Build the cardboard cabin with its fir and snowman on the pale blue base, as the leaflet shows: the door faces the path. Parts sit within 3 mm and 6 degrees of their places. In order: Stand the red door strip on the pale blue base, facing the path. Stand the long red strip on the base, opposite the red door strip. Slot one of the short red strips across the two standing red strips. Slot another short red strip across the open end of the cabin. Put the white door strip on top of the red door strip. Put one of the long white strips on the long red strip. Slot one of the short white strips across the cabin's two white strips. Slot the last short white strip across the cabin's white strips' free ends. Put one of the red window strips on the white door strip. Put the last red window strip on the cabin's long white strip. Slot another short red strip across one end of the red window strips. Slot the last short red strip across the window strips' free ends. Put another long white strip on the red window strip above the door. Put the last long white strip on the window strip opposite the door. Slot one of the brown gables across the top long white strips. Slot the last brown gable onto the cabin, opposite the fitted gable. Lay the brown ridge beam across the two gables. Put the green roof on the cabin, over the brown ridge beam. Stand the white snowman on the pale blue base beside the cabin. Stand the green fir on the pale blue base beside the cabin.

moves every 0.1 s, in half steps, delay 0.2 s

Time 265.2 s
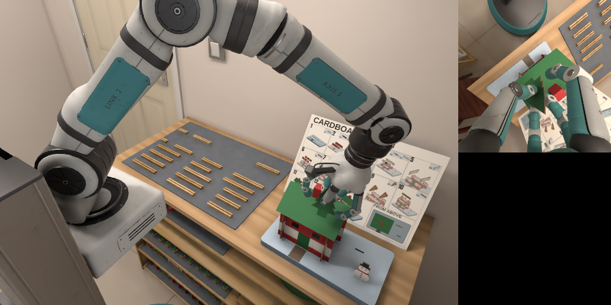C536 R564632375478596517561500579002t500494644i541487647m506508646r494508646l459487647e490525363

R593580485
R575598520
R555608551
R538610568
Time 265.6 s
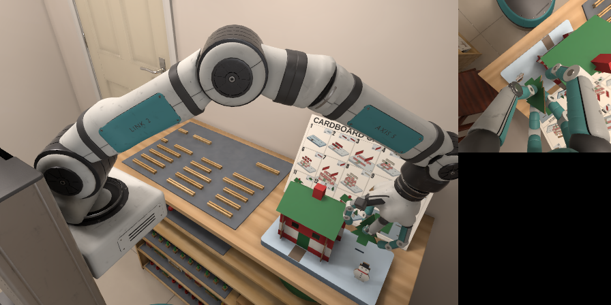C536 R586646368478596516561500579002t500494644i541487647m506508646r494508646l459487647e507550361

R524594565
R515570553
R508544537
R503526522
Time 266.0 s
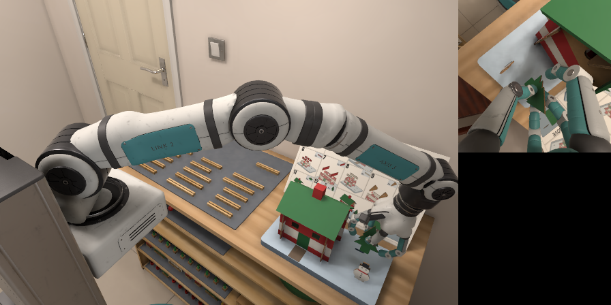C536 R594668380478596516561501579002t500494644i541487647m506508646r494508646l459487647e513570367

R501512512
hold
hold
R496498500
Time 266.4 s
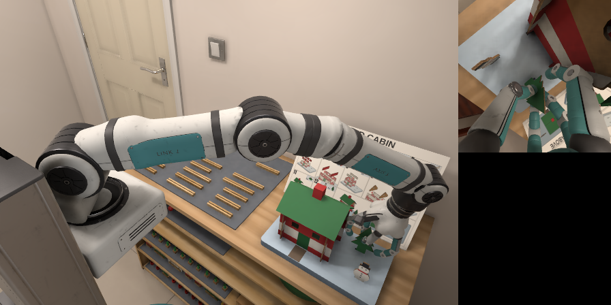C536 R595673385479596516561500579002t500494644i541487647m506508646r494508646l459487647e514574369

hold
R496498500502500498500
R494498498513504491500
R494498496521508483500
R494496496515506489500
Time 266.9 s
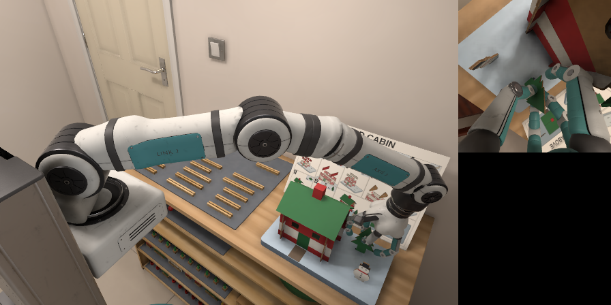C536 R595674385480596518561498579002t500494644i541487647m506508646r494508646l459487647e513570368

hold
hold
hold
hold
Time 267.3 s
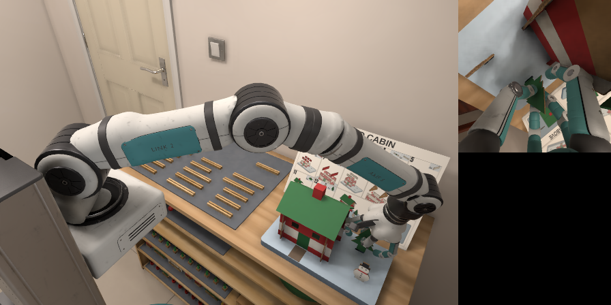C536 R595674385487596527563487576002t500494644i541487647m506508646r494508646l459487647e513566366

hold
R494498502
hold
hold
hold
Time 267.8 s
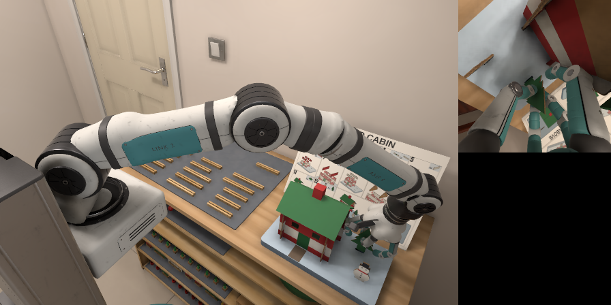C536 R594674385487596527563487576002t500494644i541487647m506508646r494508646l459487647e512565366

R496500500500500498500
R496504500
R498506500
R498508498
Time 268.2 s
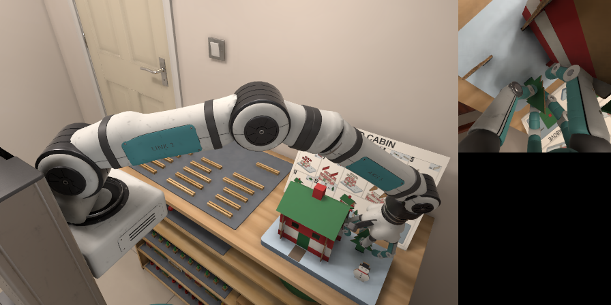C536 R594675385488596527563487576002t500494644i541487647m506508646r494508646l459487647e512565366

hold
hold
hold
R498504500
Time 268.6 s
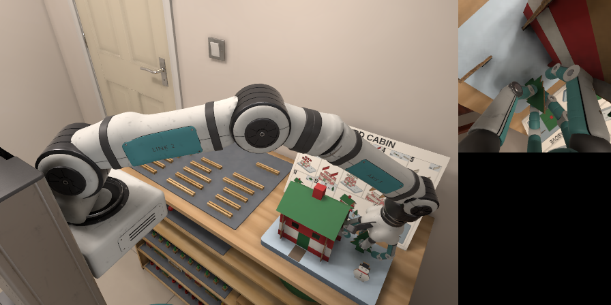C536 R594676385488596527563487576002t500494644i541487647m506508646r494508646l459487647e513566366

R498512502498500502500
R498512502
R498508500
R498504498
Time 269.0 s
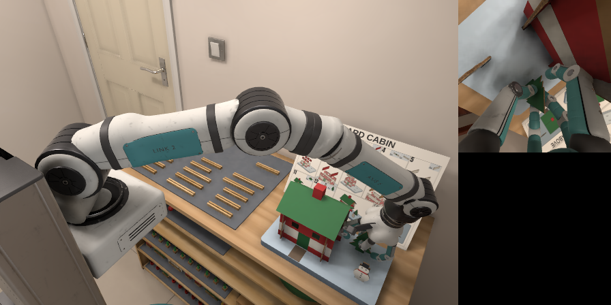C536 R594678385487596526563488577002t500494644i541487647m506508646r494508646l459487647e513568366

hold
hold
Rt500495500m503505500r497505500
Rt500492500
Rm503505500r496505500
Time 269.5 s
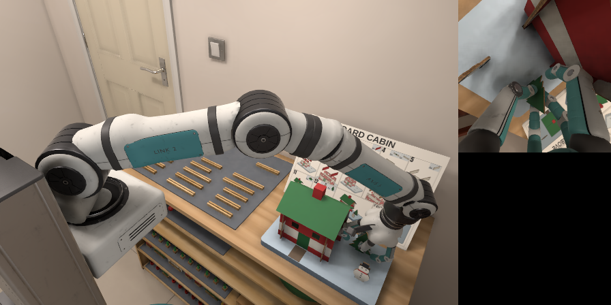C536 R594679385487596526563488576002t500494644i541487647m506508646r494508646l459487647e513569366

Rt500494501m504505500r496505500
Rt500497502m503503501r498503501
Rm501502501
hold
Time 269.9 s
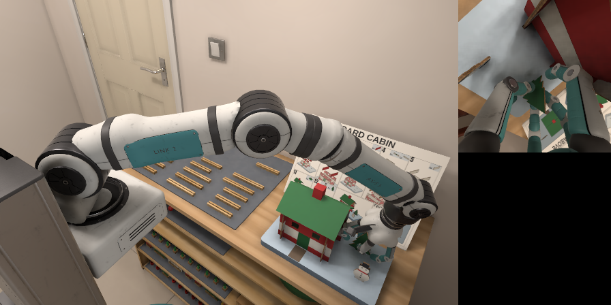C536 R594679385487596526563488576017t500486645i541487647m510514645r490514645l459487647e513569366

hold
hold
R506482492496498498500t500499500
R517466485492498496500
R525448477490500495500
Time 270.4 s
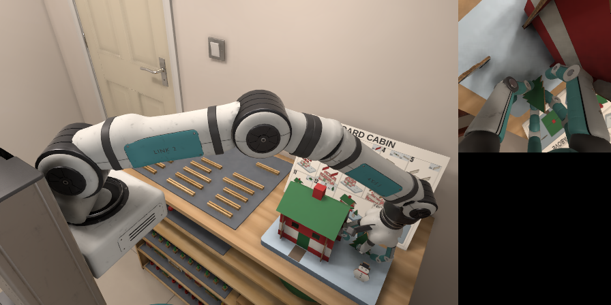C536 R595678384487596524563489577019t500484646i541487647m511515646r489515646l459487647e513569366

R528436472488500495500
R530416470486500493500
R524402471486498491500
R507394474486498493500
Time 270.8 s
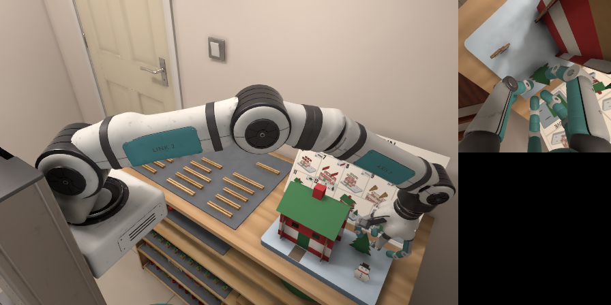C536 R602664379491598516562493578020t500484646i541487647m511515646r489515647l459487647e512564366

R491392477488500493500
R479394477488500493500
R470400470486498493500
R466424466488498495500
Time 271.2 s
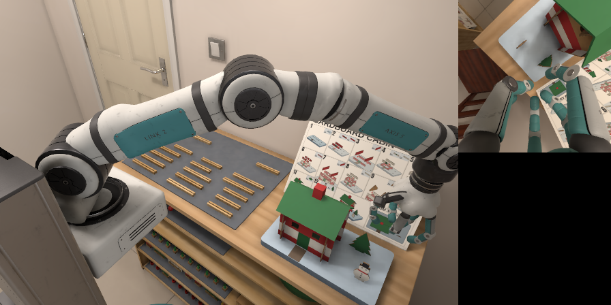C536 R602641373497600507562496579020t500484646i541487647m511515646r489515647l459487647e506548366

R466452466492500498500
R475484477496500498500
R487502487
R492506494
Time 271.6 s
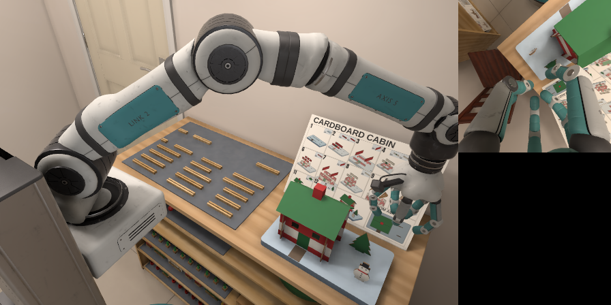C536 R596630366501600501561499579020t500484646i541487647m511515646r489515647l459487647e498535364

hold
hold
hold
Rt500492498i506498500m504505500r496505500l494498500
hold
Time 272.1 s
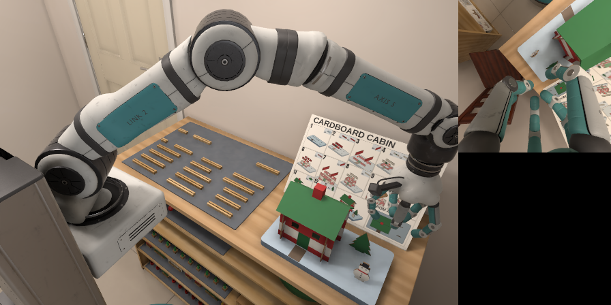C536 R595631365500600501561499579020t500484646i541487647m511515646r489515646l459487647e498535364

Rt500491499
Rt500487501m504505499r497505499
Rt500485502m504505499r497505499
Rt500485502m504505500r496505499
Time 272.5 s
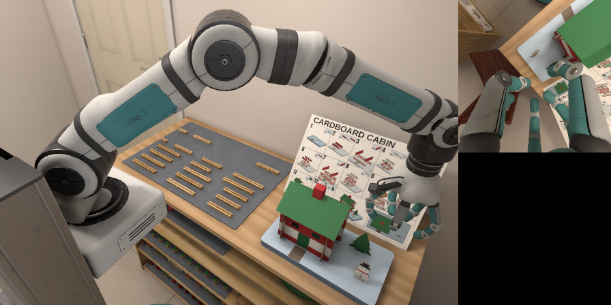C536 R595631365500600501561499579036t500473645i546485647m515520646r485520646l454485647e498535364

Rt500484501m505507501r495506501
Rm505507501r495507501
Rm505507501r495508501
Rm505507501r495507501
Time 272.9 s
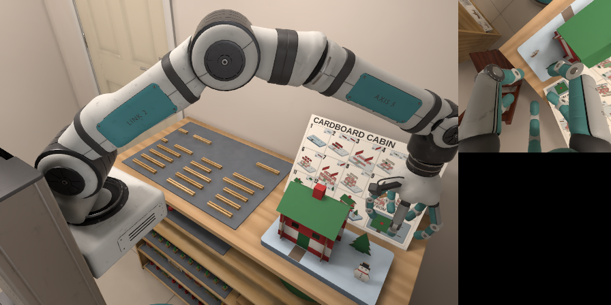C536 R595631365500600501561499579060t500453647i546485647m520527646r480527646l454485647e498535364

Rm505507500r495507500
Rm505507500r494507500
Rm505506500r495506500
Rm503504500
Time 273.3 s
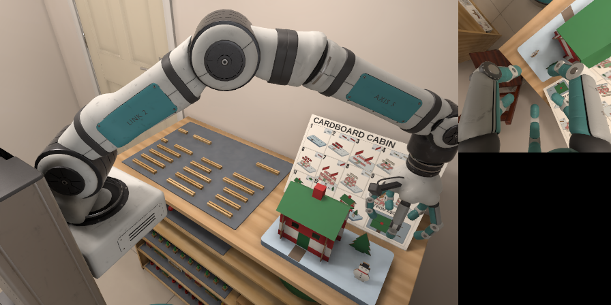C536 R595631365500600501561499579075t500451647i546485647m526535647r475535647l454485647e498535364

hold
hold
hold
hold
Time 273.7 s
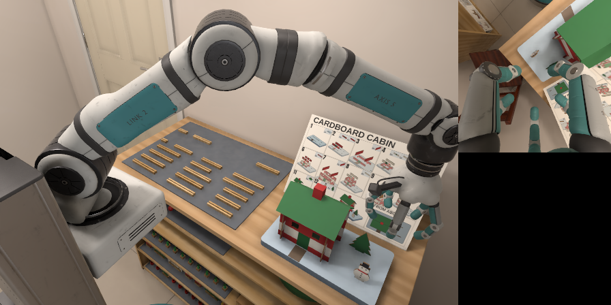C536 R595631365500600501561499579081t500451647i546485647m529539647r472539647l454485647e498535364

hold
hold
hold
hold
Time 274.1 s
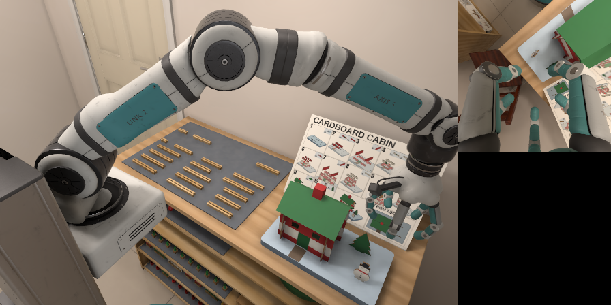C536 R595631365500600501561499579081t500451647i546485647m529539647r471539647l454485647e498535364

hold
hold
hold
hold
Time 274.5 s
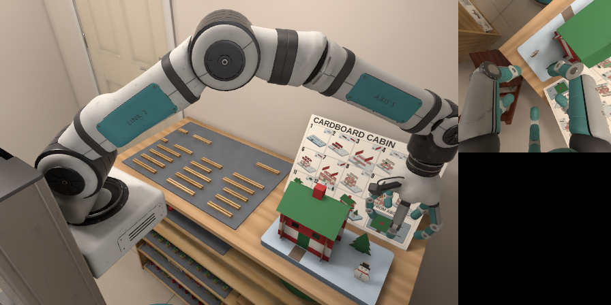C536 R595631365500600501561499579081t500451647i546485647m529539647r471539647l454485647e498535364

done
